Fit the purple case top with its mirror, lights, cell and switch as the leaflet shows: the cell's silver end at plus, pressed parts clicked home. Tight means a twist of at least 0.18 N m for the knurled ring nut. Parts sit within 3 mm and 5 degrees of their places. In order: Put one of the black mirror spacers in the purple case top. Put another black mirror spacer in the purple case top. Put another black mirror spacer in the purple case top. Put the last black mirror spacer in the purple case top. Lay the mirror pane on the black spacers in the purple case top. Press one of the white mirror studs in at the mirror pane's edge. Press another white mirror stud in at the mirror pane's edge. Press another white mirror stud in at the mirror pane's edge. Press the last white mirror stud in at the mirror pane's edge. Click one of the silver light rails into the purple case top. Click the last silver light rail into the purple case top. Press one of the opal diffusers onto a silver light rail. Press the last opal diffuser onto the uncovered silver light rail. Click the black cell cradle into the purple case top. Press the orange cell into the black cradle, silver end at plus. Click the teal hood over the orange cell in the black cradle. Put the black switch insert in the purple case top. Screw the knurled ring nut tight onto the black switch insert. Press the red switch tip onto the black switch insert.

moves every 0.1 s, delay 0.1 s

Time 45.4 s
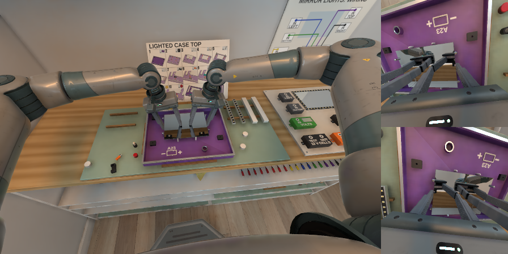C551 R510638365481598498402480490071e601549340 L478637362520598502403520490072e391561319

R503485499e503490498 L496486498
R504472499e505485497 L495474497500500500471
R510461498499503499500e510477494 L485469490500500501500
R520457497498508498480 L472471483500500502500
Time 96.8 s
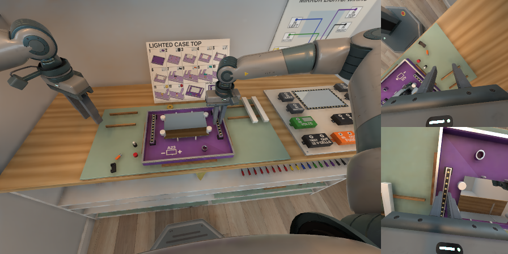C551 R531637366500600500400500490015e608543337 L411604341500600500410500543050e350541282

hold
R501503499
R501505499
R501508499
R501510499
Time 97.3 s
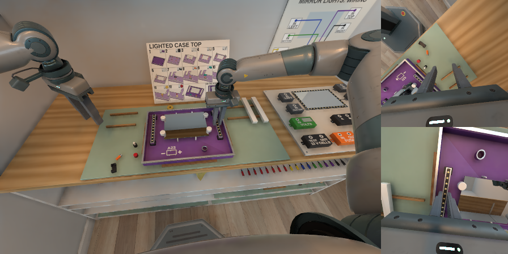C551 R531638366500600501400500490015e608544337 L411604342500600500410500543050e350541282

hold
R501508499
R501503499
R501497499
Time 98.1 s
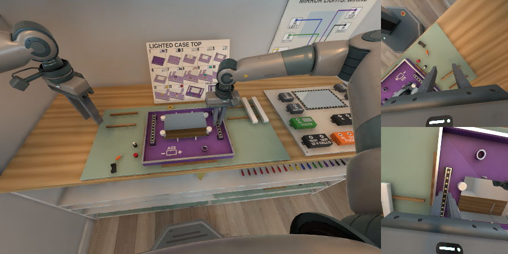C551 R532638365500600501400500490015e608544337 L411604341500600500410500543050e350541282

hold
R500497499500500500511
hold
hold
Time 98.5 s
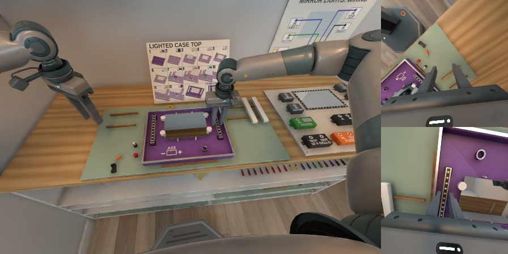C551 R532637366500600501400500490026e608544337 L411604341500600500410500543050e350541282

hold
R501498499
R501486499
R503474501500500500512
R515469507
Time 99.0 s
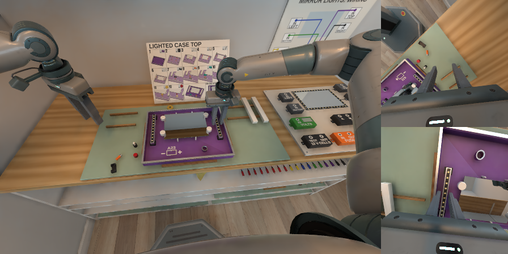C551 R532637366500600501400500490026e608543337 L411604341500600500410500543050e350541282

R531472515
R546483522e525494484
R555493528e527501483
R558500530e526504483
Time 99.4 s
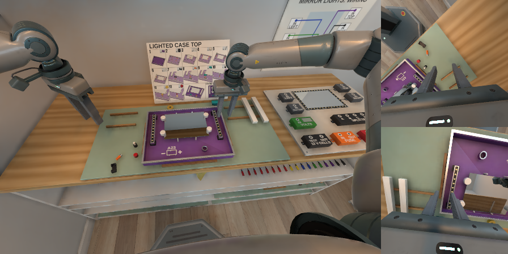C551 R541626370500600501400500490038e615539332 L411604341500600500410500543050e350541282

R559501530e522505485
R559501529
R557502529
R547513524
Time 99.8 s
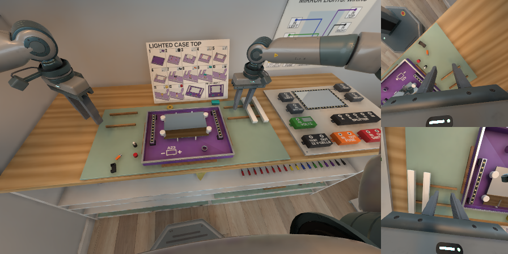C551 R562626381500600500400500490038e624540326 L411604341500600500410500543050e350541282

R535525517
R519530509
R508527504
R501516500
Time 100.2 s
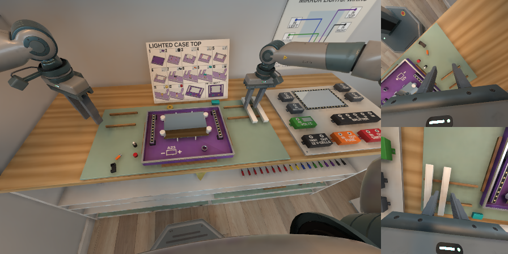C551 R575632388500600500400500490038e627545324 L411604341500600500410500543050e350541282

hold
hold
R500499499
hold
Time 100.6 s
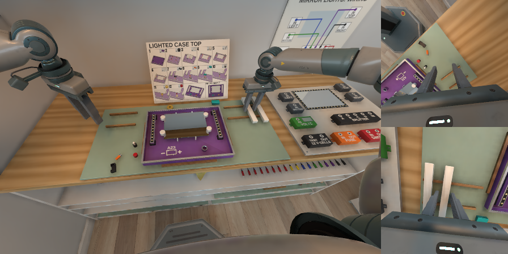C551 R576638389500600500400500490038e627547324 L411604341500600500410500543050e350541282

hold
hold
R499499498500500500462
hold
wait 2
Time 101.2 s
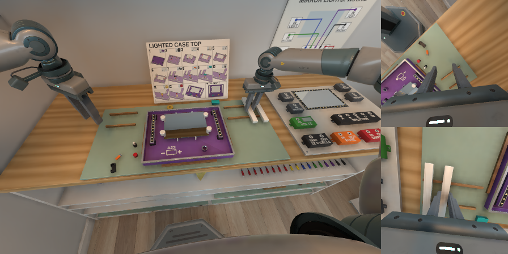C551 R576638389500600500400500490023e627547324 L411604341500600500410500543050e350541282

R499497499
R499486499
R497474499
R485468495e494485504
R470471491e487484509
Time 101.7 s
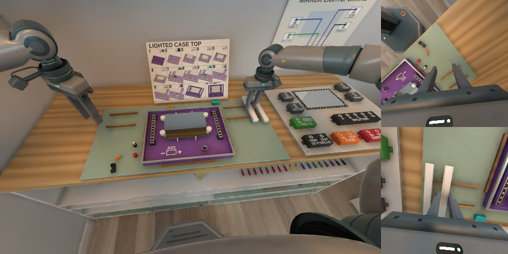C551 R575634389500600500400500490023e627545324 L411604341500600500410500543050e350541282

R454481487e479486515
R444492484
R439498483
R438500483
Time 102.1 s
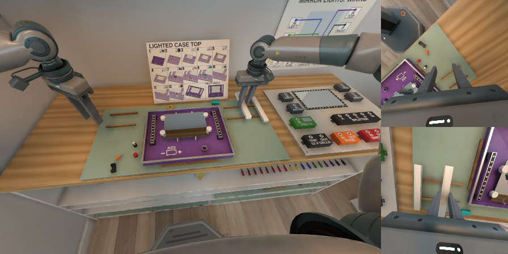C551 R561627385501600501400501490023e622540328 L411604341500600500410500543050e350541282

R438500483
R439499482e461498522
R439499483e457497522
R438499483e455498521
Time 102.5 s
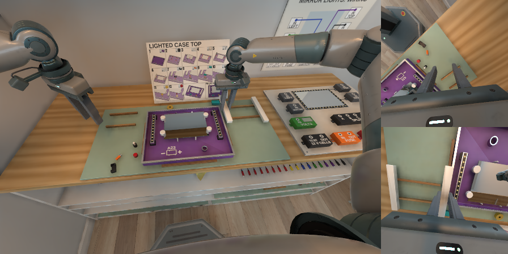C551 R539627379501600500400501490023e609540335 L411604341500600500410500543050e350541282

R438499483e452499520
R439500482e451500518
R439499482e450500516
R439499483e449501514
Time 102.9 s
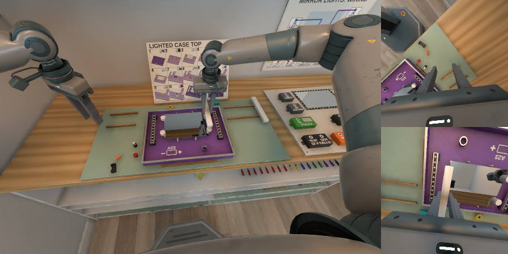C551 R516627374501600500400501490023e593538343 L411604341500600500410500543050e350541282

R439499483e447501512
R439500483
R439500483
R439500483
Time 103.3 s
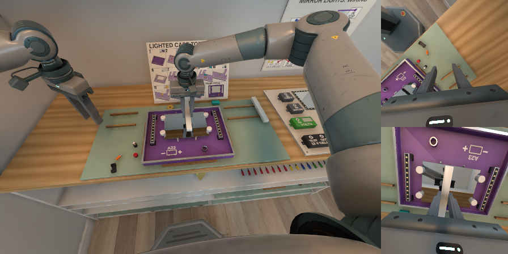C551 R494627368501600500400501490023e574538347 L411604341500600500410500543050e350541282

R439500483
R440500483
R444501484
R451504486e451506495
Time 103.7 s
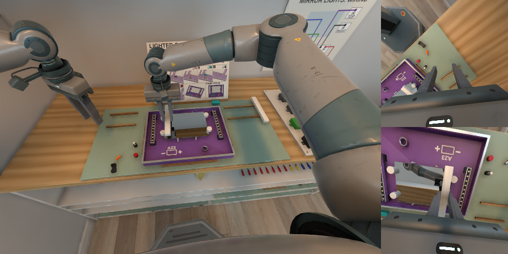C551 R472628362501600500400501490023e553540348 L411604341500600500410500543050e351541282

R467511490500500501500
R483516494
R495513497
hold
